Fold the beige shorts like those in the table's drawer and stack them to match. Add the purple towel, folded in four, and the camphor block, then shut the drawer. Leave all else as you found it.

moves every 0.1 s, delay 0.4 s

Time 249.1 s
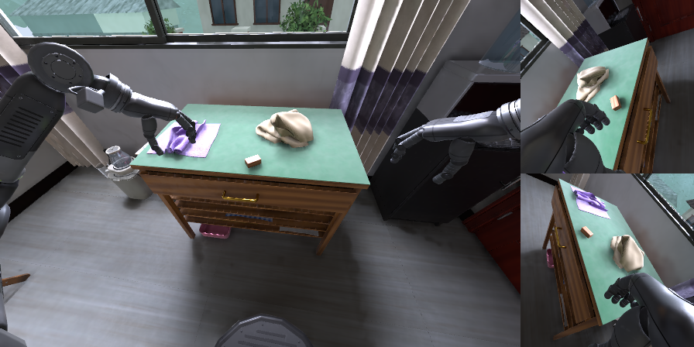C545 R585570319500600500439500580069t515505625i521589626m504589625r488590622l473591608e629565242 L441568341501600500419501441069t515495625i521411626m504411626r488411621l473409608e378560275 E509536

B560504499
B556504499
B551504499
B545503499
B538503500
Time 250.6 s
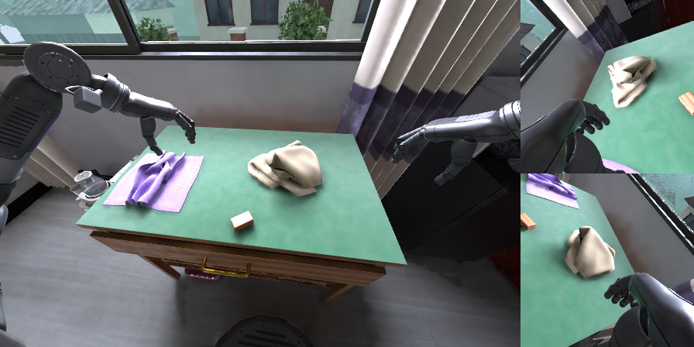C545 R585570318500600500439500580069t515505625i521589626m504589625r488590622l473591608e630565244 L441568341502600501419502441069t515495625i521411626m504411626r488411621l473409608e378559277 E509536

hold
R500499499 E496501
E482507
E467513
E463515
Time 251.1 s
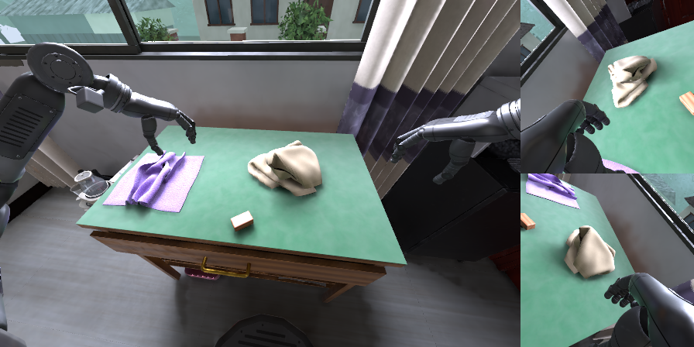C545 R585570319500600500439500580069t515505625i521589626m504589625r488590622l473591608e629565244 L441568341501600500419501441069t515495625i521411626m504411626r488411621l473409608e378559277 E509536

hold
L500499499
hold
hold
hold
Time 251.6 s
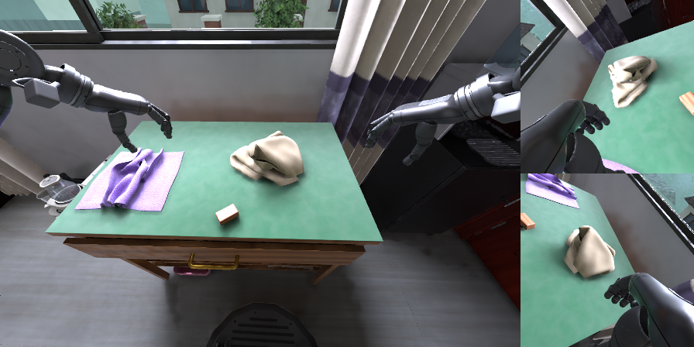C548 R573569329500600500430500572069t515505625i521589626m504589625r488590622l473591608e626564260 L428567334501600500427501432069t515495625i521411626m504411626r488411621l473409608e373558263 E502538

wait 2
L518502490500501500500t500505500i500495500m500495500r500495500l500496498
L535505481500502500500t500506500i500494500m500494500r500494500l500495498
L544507476500503500500
L543508477500503500500
L541511478500503500500r500499500
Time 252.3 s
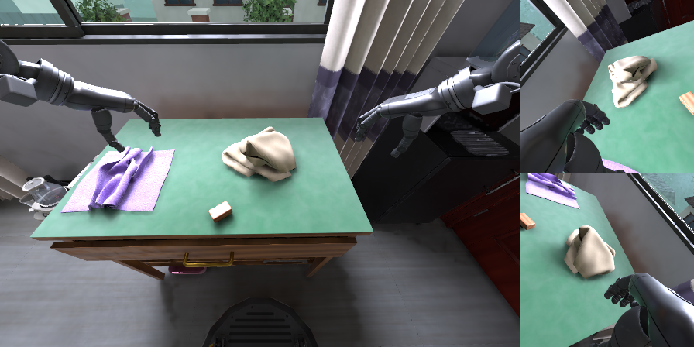C549 R570569331500600500428500570069t515505625i521589626m504589625r488590622l473591608e625564263 L426567332501600500429501430070t515495625i521411626m504410626r487410621l473409608e372558260 E500539

L538513479500503500500
L534515480500503500500
L532516482500503500500
L530517483500503500500
L528518485500503500500
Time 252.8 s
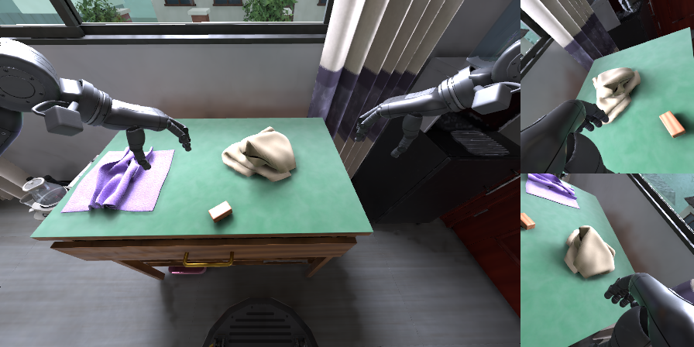C549 R570569331500600500428500570069t515505625i521589626m504589625r488590622l473591608e625564264 L446572322501600501426501433081t515501625i521405626m504405626r487405621l473404606e374560263 E500539

L524519486500503500500e507507508
L521520488500503500500e507507507
L518521489500503500500
L515522491500503500500
L512523493500503500500
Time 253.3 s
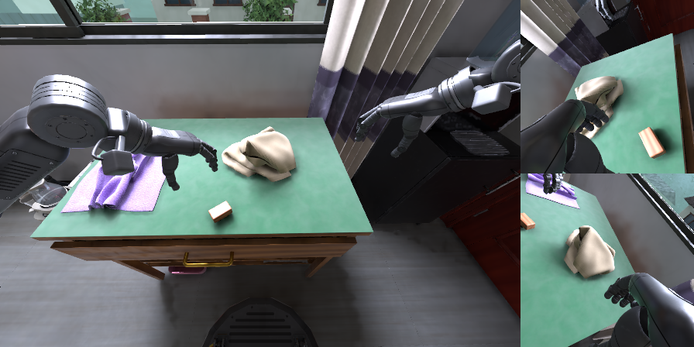C549 R570569331500600500428500570069t515505625i521589626m504589625r488590622l473591608e625564264 L462581314500600500422501437081t515501625i521405626m504405626r487404621l473404606e378564268 E500539

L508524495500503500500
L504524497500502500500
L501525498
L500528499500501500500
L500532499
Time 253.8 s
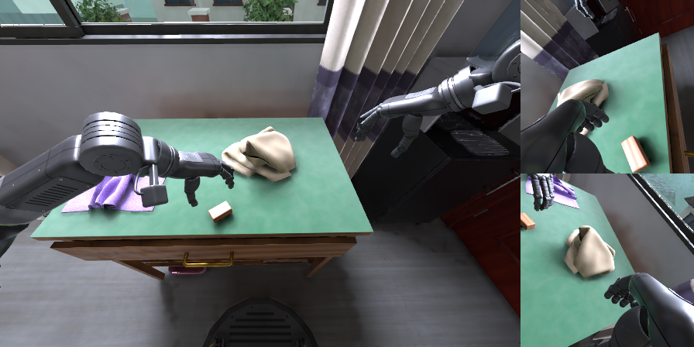C549 R570569331500600500428500570069t515505625i521589626m504589625r488590622l473591608e625564264 L470592309500600500419500441081t515501625i521405626m504405626r487404621l473404606e380569270 E500539

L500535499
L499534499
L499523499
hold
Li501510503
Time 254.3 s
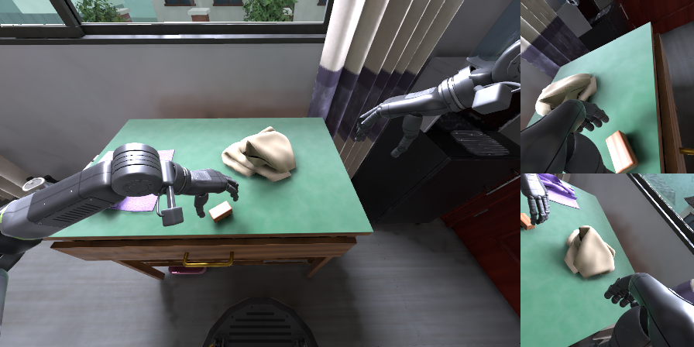C549 R570569331500600500428500570069t515505625i521589626m504589625r488590622l473591608e625564264 L471607309500600500418500443081t515501625i521405626m504405626r487404621l473404606e380575267 E500539

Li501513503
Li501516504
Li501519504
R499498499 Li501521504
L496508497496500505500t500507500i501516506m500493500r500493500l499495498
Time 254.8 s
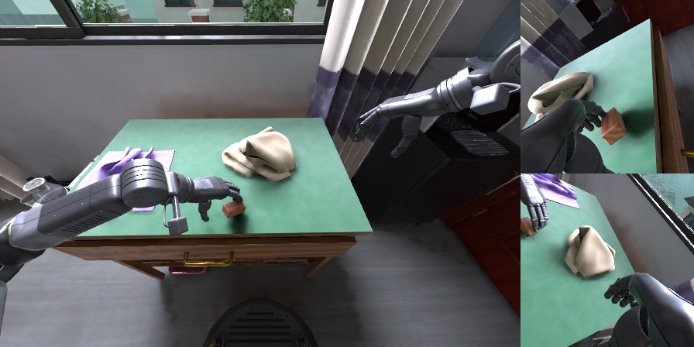C549 R570569332500600500428500570069t515505625i521589626m504589625r488590622l473591608e625564264 L471612310503600503418504443087t515501625i520393623m504405626r487404621l473404606e379579265 E500539

L497507497494499507500i501516506
L497507498494499508500i501514504
L498506498
L497504498i500515504
L497502498
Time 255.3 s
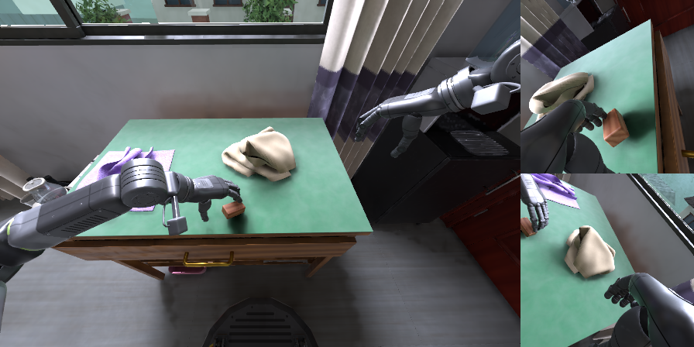C549 R570569331500600500428500570069t515505625i521589626m504589625r488590622l473591608e625564264 L471611310503600503418504443092t514505625i521396625m504401626r487401622l472401605e379579264 E500539

L498500498i500509502
L498497499i500505501
L498493498i500503500
L498489498i500500499
L499487498i500496499
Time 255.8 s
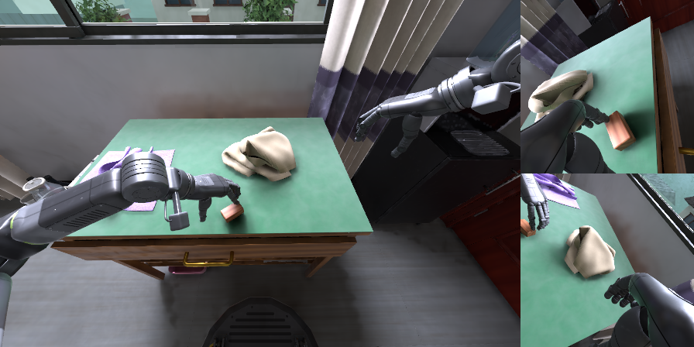C549 R570569331500600500428500570069t515505625i521589626m504589625r488590622l473591608e625564264 L471610310500600500418500442091t515508624i521405627m504398626r487398621l472399604e380578267 E500539

L500487499i500489497
L500491499i500488497
Li500489497
L499498500
hold
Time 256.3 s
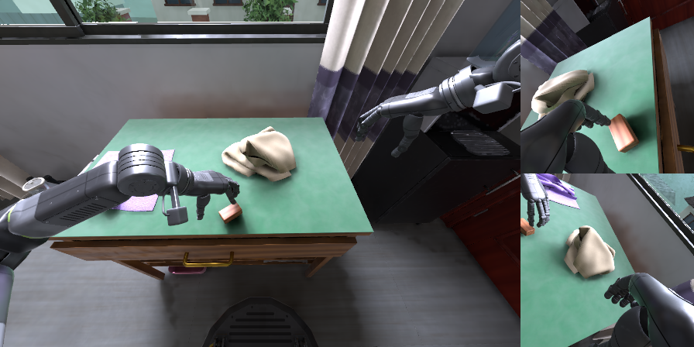C549 R570569331500600500428500570069t515505625i521589626m504589625r488590622l473591608e625564263 L470606309497600498418496442089t515508624i521410628m504398626r487398621l472399604e381576268 E500539

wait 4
L499499499
hold
hold
hold
L504500498500500499500t500498501i500498499m500503500r500503500l500501501
L509501498t501492502m500501500e504500505
L512501498501499498500t500498500i500495499m500501500r500502500
L512501498t500498501i500495499m500501500
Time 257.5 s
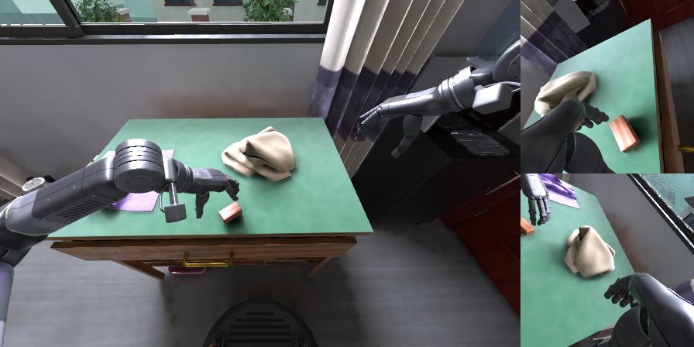C549 R570569331500600500428500570069t515505625i521589626m504589625r488590622l473591608e625564263 L470604309497600498418496442093t515508624i521403627m504398626r487398621l472399604e382575269 E500539

L513502497501499498500t500487502i500502500m500505500
L512501498t500501499i500497499m500501500
L507500498501500499500t500501500i500498500
Lt500494500i500502501m500503500
Lt500505499i500501500m500500499
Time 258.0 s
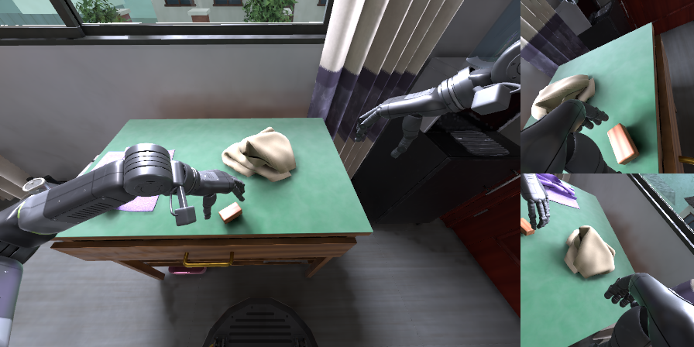C549 R570569331500600500428500570069t515505625i521589626m504589625r488590622l473591608e625564264 L475605309499600498419498441089t515504625i521400626m504400626r487400621l472402605e384576271 E500539

Lt500494501i500504501m500502500
Lt500488501i500505501m500503500
L500501500t501484501i500505500
L500503500
L500505499t500517497i500490497m500495500
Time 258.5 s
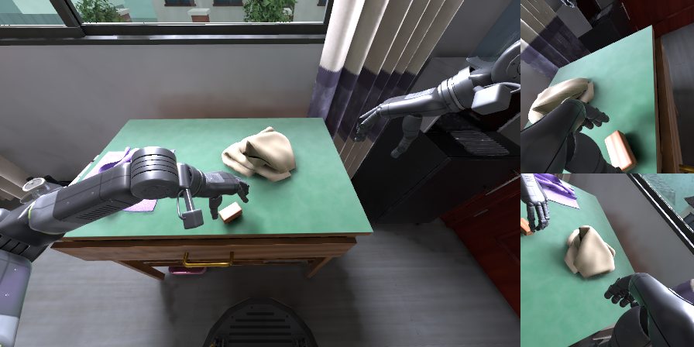C549 R570569331500600500428500570069t515505625i521589626m504589625r488590622l473591608e625564263 L478606308500600499419500441081t515500626i521405627m504403625r487400621l472402605e385578273 E500539

L499505499
L499506499
L499506499
L499506499501499500500i501494498
L499505500
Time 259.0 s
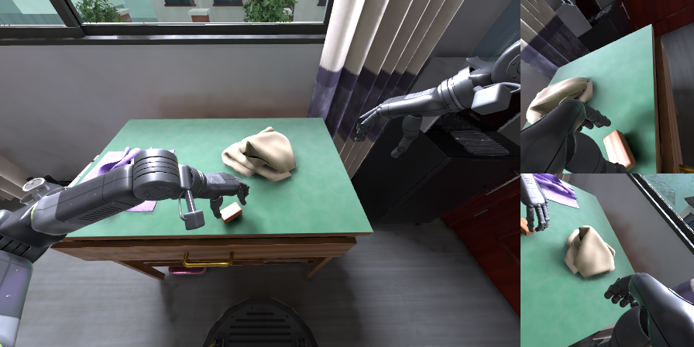C549 R570569331500600500428500570069t515505625i521589626m504589625r488590622l473591608e625564263 L478607308500600499419500441073t515494626i520409628m504403626r487400621l472402605e386578273 E500539

L500504500
L500505499
L500505499
L499506499
L499505500
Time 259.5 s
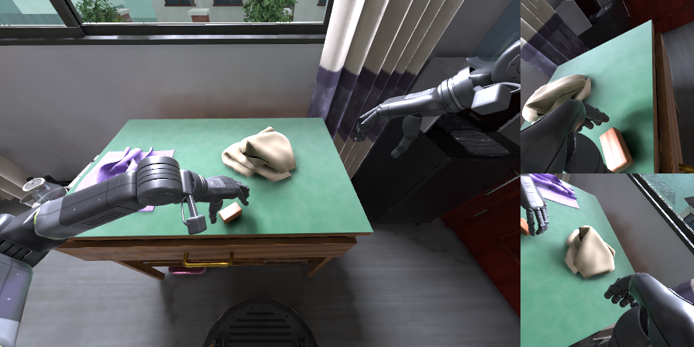C549 R570569331500600500428500570069t515505625i521589626m504589625r488590622l473591608e625564263 L478611309500600500420500441088t515506624i521404627m504401625r487400621l472402605e385580272 E500539

L499505499
L500504499
L500503499
hold
hold
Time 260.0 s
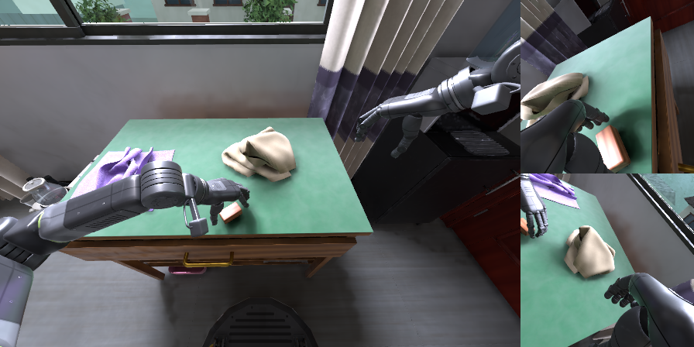C549 R570569331500600500428500570069t515505625i521589626m504589625r488590622l473591608e625564263 L478614309500600500420500441088t515506624i521404627m504401625r487400621l472402605e385581271 E500539

Lt500499500r500501500l500501501
Lt500494500i500498498m500506500r500507500l500506502
Lt500488500i500504498m500511500r500512500l500510504
Lt500488500m500512500r500512500l500507503
Lt500489500i500504498m500512500r500512500l500509502
Lt500491500i500506499m500506500r500505500l500505500
Lt500497500i500511500m500505500r500505500l500503500
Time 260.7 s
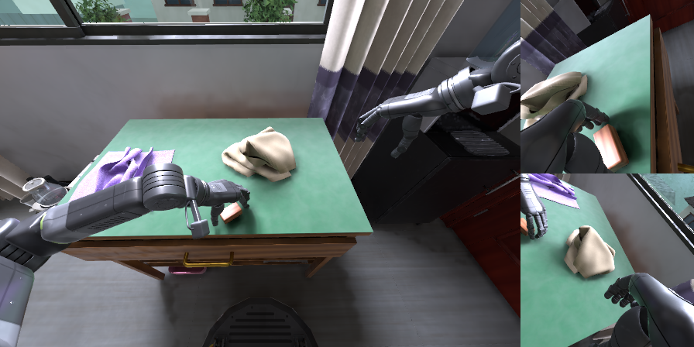C549 R570569331500600500428500570069t515505625i521589626m504589625r488590622l473591608e625564263 L478615309500600500420500441086t515504625i521404627m504402625r487402621l472404606e385582270 E500539

Lt500497500i500511500m500504500r500503500l500502499
Lt500491499i500503500m500504499r500502500l500502500
Lt501472495i500508500m500507498
Lt503457488i499516498m500511497
Lt503463490
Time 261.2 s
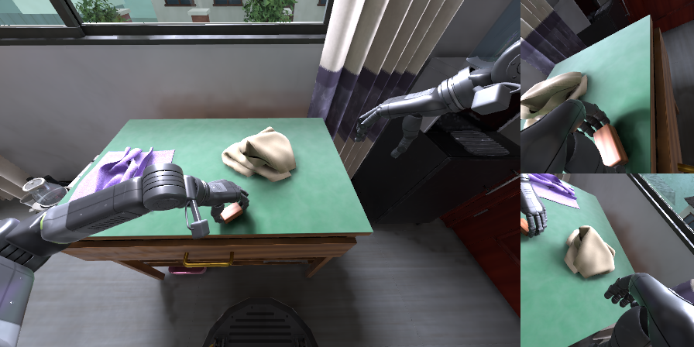C549 R570569331500600500428500570069t515505625i521589626m504589625r488590622l473591608e625564263 L478615309500600500420500441059t515489625i521414625m504416626r488417621l472415609e385582270 E500539

Lt502467491i500520497m500517497r500506500l500503500
Lt501473494i500516498m500516497r500505500l500504500
Lt500479496i500513499m501512499
Lt500484498i500509500m500510499r501502500
L499497499t499490499i500505500m500508499
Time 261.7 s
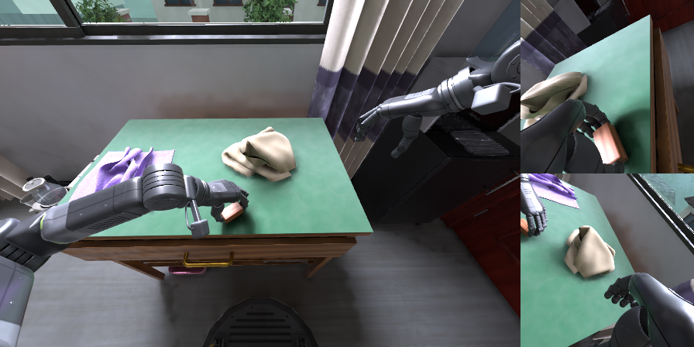C549 R570569331500600500428500570069t515505625i521589626m504589625r488590622l473591608e625564263 L478615309500600500420500441054t516484624i520415625m504415625r487418622l472417609e385582270 E500539

L498488499t499493499i500503500m500507499r501500500
L495480499500501500500t499494499m500506499
L491482499500503500500t499490499i500505500m500508499
L486488499500504500500t500484499i500507500m500509499
L478494498500506500500t501480497i500509499m500510498r500501500
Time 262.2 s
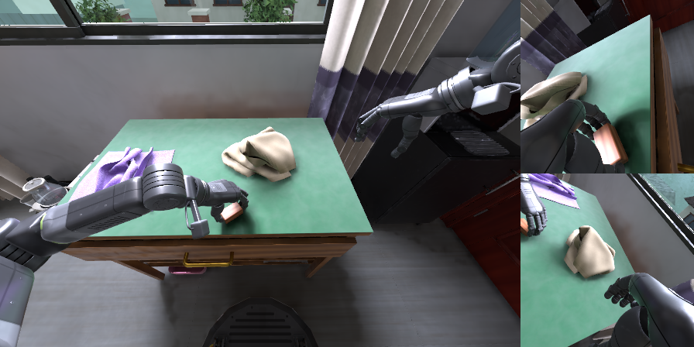C549 R570569331500600500428500570069t515505625i521589626m504589625r488590622l473591608e625564263 L478615309500600500420500441055t515487624i521416625m504417626r487422622l473421609e385582270 E500539

L470497497500507500500
L463498496500507500500
L460499496500507500500t501482498
L457499496500507500500t500484498i499507500m500509499
L456499496500508500500t500485498
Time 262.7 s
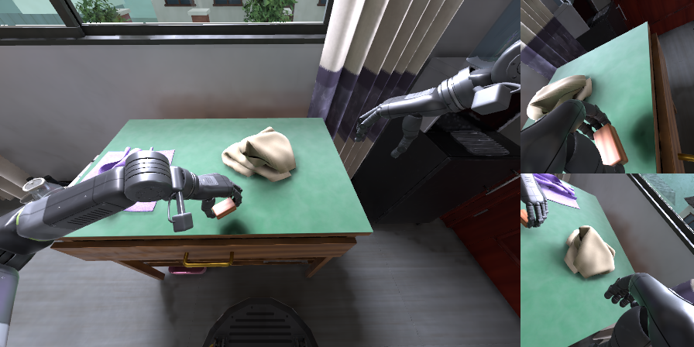C549 R570569331500600500428500570069t515505625i521589626m504589625r488590622l473591608e625564263 L473608308500600500417500445055t515487624i521417626m504417626r488422622l473421609e381577268 E500539

L456499496500508500500t500485498i499506500
L458499496500507500500i500506500
L462499497500507500500
L467501498500507500500
L475507498
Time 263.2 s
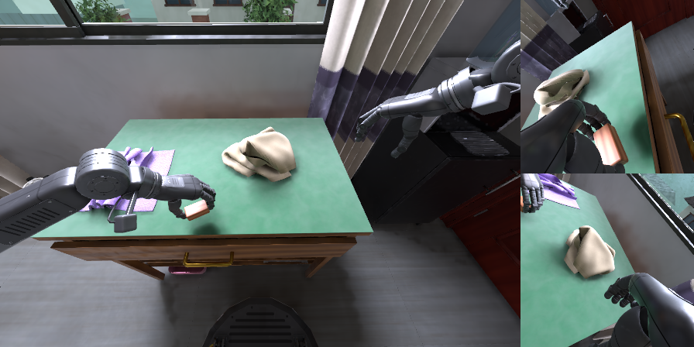C549 R570569331500600500428500570069t515505625i521589626m504589625r488590622l473591608e625564264 L453608307500600500410500456055t515487624i521417625m504417626r487423622l473421609e369569251 E500539

L481513498
L487515499
L492512499
L496506499
hold
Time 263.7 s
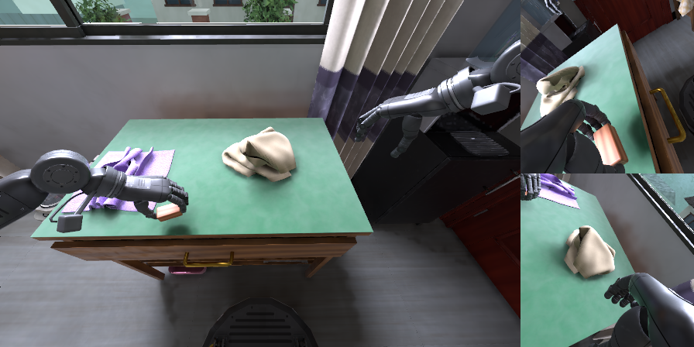C549 R570569331500600500428500570069t515505625i521589626m504589625r488590622l473591608e625564264 L435609305501600500406501466055t515487624i521417626m504417626r487423622l473421609e364563239 E500539

hold
hold
hold
hold
L501499500
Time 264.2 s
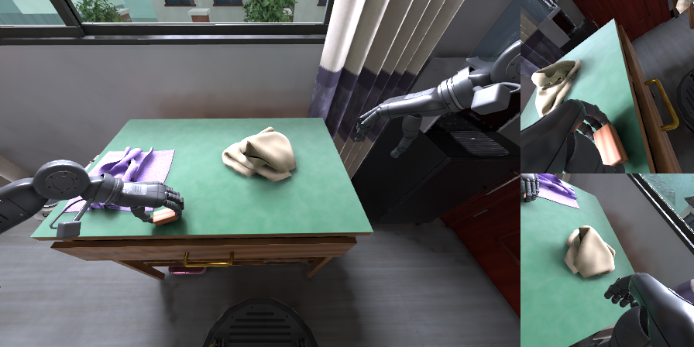C549 R570569331500600500428500570069t515505625i521589626m504589625r488590622l473591608e625564264 L431614305500600500406501466055t515487624i521417626m504417626r487423622l473421609e364562236 E500539

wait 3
L501500499
L501501499500500501500t500489499i500505500m500507499
Lt500496500i500502500m500502500
Lt500501500i500499500m500499500r500499500l500499500
Lt500501500i500498500r500498500l500498500
Lt500502500i500498500m500498500r500497500l500497500
Lt500502500i500497500m500498500r500497500l500497500
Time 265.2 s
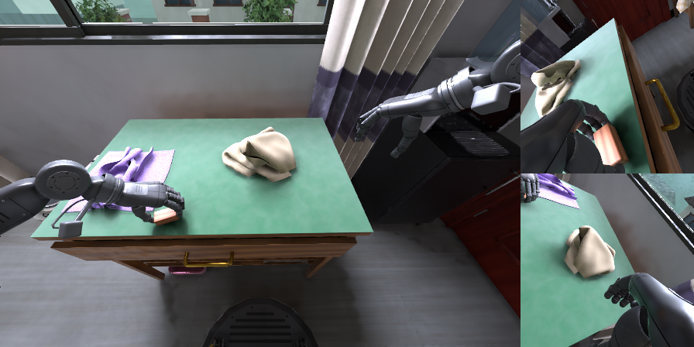C549 R570569331500600500428500570069t515505625i521589626m504589625r488590622l473591608e625564264 L432615305500600500406500466055t515487624i521417626m504417626r487423622l473421609e364562237 E500539

Lt500507500i500495500m500494500r500492500l500493500
Lt500509500i500492500m500492500r500486500l500490499
Li500495500r500488500
hold
Lm500500499l500497499
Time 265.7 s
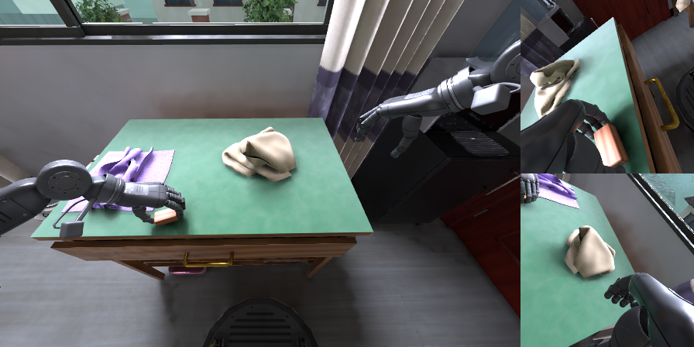C549 R570569331500600500428500570069t515505625i521589626m504589625r488590622l473591608e625564264 L432615305500600500406500466060t515490625i521414626m504415626r487420622l473418609e364563237 E500539

hold
hold
R495503503500497500500t500504500i500497500m500495500r500495500l500493501 L499487499
R489507507500494500500t500510500i500491500r500490500 L499475499t500498500i500502500m500503500r500502500l500503501
R482512512500491500500m500495500r500495500l500494500 L499467499t500492500i500507500m500509500r500508500l500508502
R479513515501489500500t500503500i500497500m500495500r500495500l500497500 L501468500500498499500t500488500i500511500m500512500r500512500l500511502
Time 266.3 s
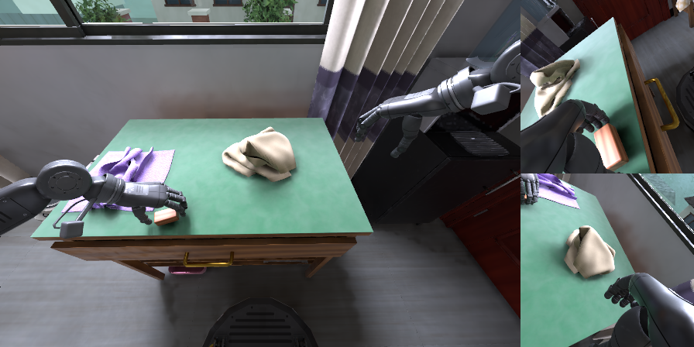C549 R570569331500600500428500570069t515505625i521589626m504589625r488590622l473591608e625564264 L432615305500600500406500466076t515499624i521408626m504408625r487407622l472406608e364563237 E500539

R479514516501489500500t500502500i500498500m500495500 L505474503500495499500t500489500i500511500m500512500r500512500l500512501
R479512517501490500500t500506499i500495499m500498499r500497500 L511481507500492500500t500489500i500511500m500505500r500510500l500504500
R480511517500491500500t500500499i500498500m500498500 L518486513500490500500t500497500i500505500m500505500r500505500l500503499e506506521
R481510518500491500500t500505500i500497500m500497500 L525489518500489500500t500497500i500504500r500503500l500502500e509509529
R481511518500491500500t500498500i500502500m500499500 L532490524500489500500t500501500m500500501l500503500
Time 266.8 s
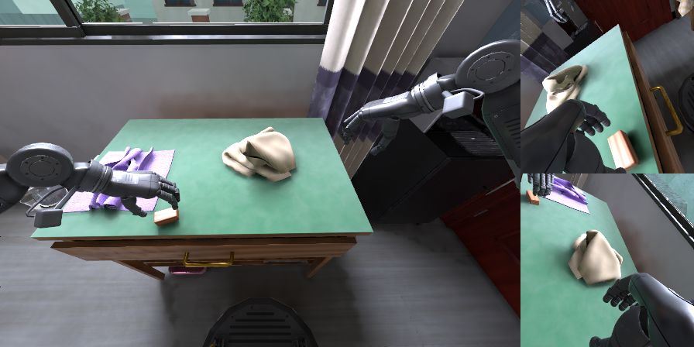C549 R563574337500600500420500560054t515513625i521581626m504582625r488582622l473583609e621566269 L432603306500600500406500465058t515490625i521416626m504418625r487416622l473416610e364560237 E500539

R481510519501491500500 L537491527500489500500t500493499i500506499m500501500
R481510518501491500500m500501500 L540492530500490500500t500499500i500501500
R482509518501491500500 L542492531500490500500t500495499i500502499m500503499
R482510517500491500500 L544493532501489500500t500501500i500498500m500501500
R482510516500491500500 L543495532501489500500i500498500
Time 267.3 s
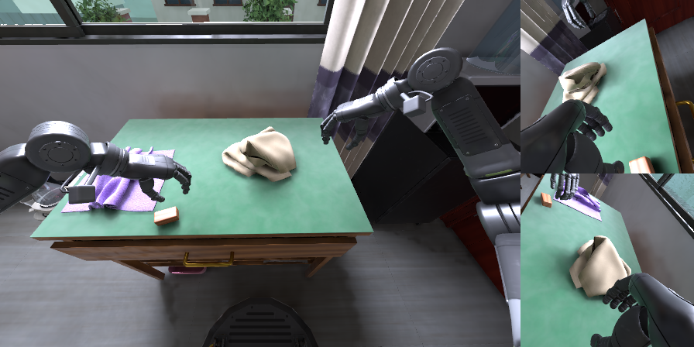C549 R553580346500600499411500546047t515516624i521578626m504578625r488580622l473582609e612569279 L443597315500600500414500449045t515484625i521424626m504423626r487424622l473422609e367564248 E500539

R481511515500491500500 L541496531501489500500
R481512515501491500500 L539497529500490500500e535500536
R481514514501494500500 L535500527501493499500e532499530
R481515512 L532504525
R483515510 L527508521501499500500
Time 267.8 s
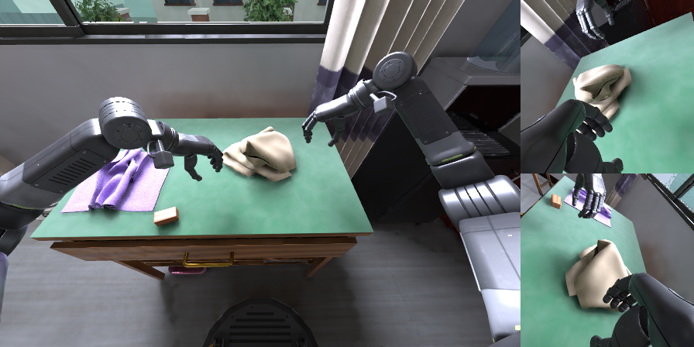C549 R544586355500600499405500531050t515514624i521580625m504579625r488580622l473582609e601570288 L464594331500600499425499434041t515481624i521425625m504425625r487424622l473422609e382570272 E500539

R486513507 L523509518
R489510505 L517508513
R492507503 L513506509
L507503504
R499500500 L502501501
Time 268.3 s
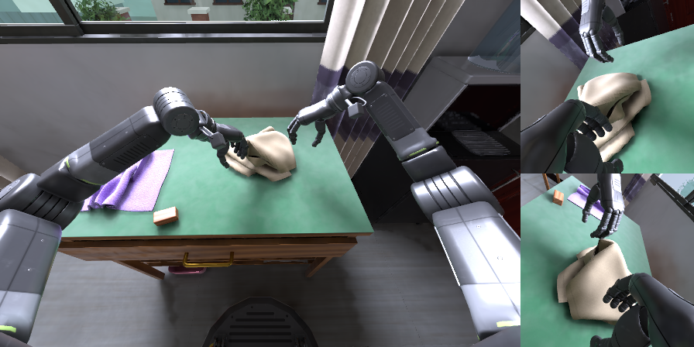C549 R534593361500600500403500525050t515514624i521580625m504579625r488580622l473582609e591571293 L480596343500600499431500428042t515481624i521425625m504425625r487424622l473422609e398570286 E500539

hold
hold
hold
hold
hold
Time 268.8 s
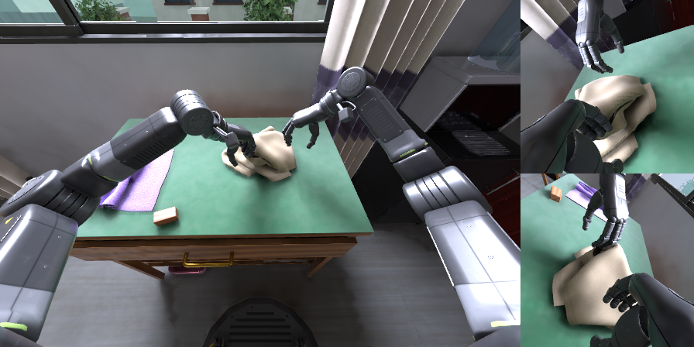C549 R532596363500600500403500525050t515514624i521580625m504579625r488580622l473582609e588572294 L484598347500600500431500428042t515481624i521425625m504425625r487424622l473422609e404571290 E500539

R499498498
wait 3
R500505499 L498504497501500499500t500499500r500505500l500505500
R500511499 L496509494502500498500t500491499i500504500m500502500r500506500l500506500
R499518498 L495515492503500497500t500498500i500502500r500502500l500501500
R498521498 L495518493503500496500t500493499i500504499m500502499r500503500l500503500
R498525498 L497521495503500497500t501485497i500509498m500506499r500504500l500503500
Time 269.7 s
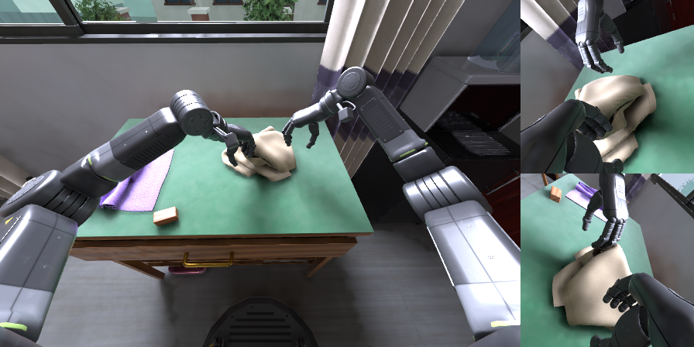C549 R532596363500600500403500525050t515514624i521580625m504579625r488580622l473582609e588572294 L484598347500600500431500428042t515481624i521425625m504425625r487424622l473422609e404571289 E500539

R498524499 L500520499502500498500t500502500i500500501m500501500r500499500l500499500
R498522498e498507498 L504518502i500498501
R498518499e498505498 L505515504t499510502
R499513499e498504499 L505511505m500498501
R499510499 L504508504
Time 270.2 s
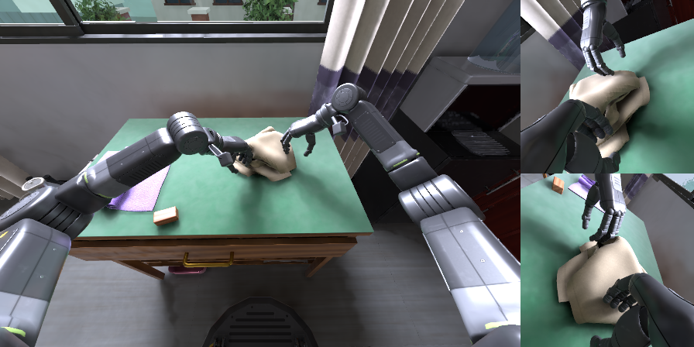C549 R531606362500600500403500525050t515514624i521580625m504579625r488580622l473582609e588577293 L483607345505600505431507428023t516469622i521432624m504430624r487431622l473429609e399577284 E500539

R499506499 L503505502
hold
hold
Rm500501501r500501500
hold
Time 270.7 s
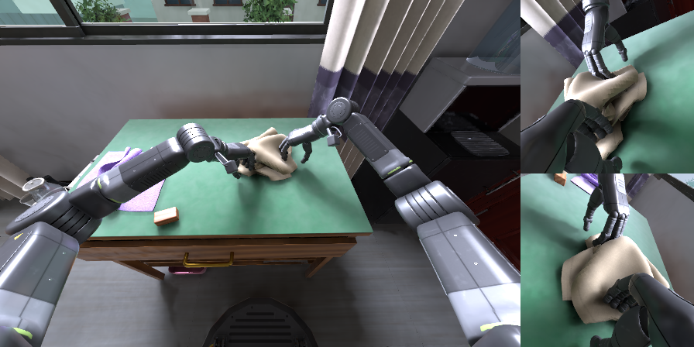C549 R530614363499600501403499525050t515514624i521579625m504579625r488579622l473582609e587580292 L485614347506600505431508428036t515479624i521428625m504428625r487427622l473425609e401581285 E500539

Rr499501500 Lr501499499
L500500500
R500502498 L500501500
Ri501501501m500502501 Lr500499500
Rr500501500 L500501499
R500502499 Lr500499501
hold
L500500500m501500500
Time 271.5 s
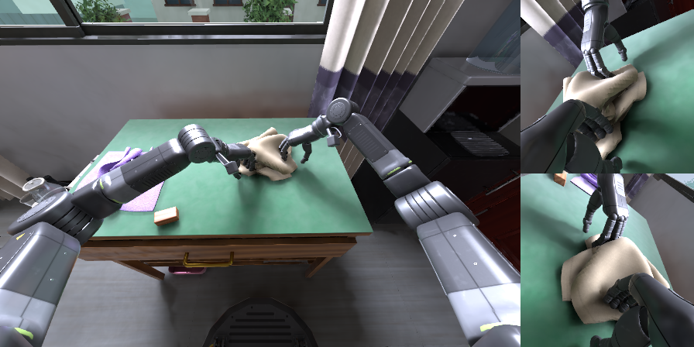C549 R530614363499600501403499525049t515514624i521579625m504579625r487580622l473582609e587581292 L485615348506600505431508428036t515479624i521428625m504428625r488427621l473425609e401582285 E500539

Ri500502500m499502500 Lr499500500
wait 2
Lm500499500
Rt500505500i500495500m500495500r500495500l500496500 Lt500495500i500505500m499505500r500505500l500504500
hold
Rt500505500i500494500m500495500r500495500l500496500 Lt500495500i500505500r500505500l500504500
R500501498t500504500i500494500m500495500r500495500l500496500 Lt500496500i500505500m500505500r500505500l500505500
Rt500504500i500494500m500495500r500495500l500496500 Lt500496500i500505500m500505500r500505500
Ri500494500m500495500r500495500l500496500 Lt500496500i500505500m500505500r500505500l500505500
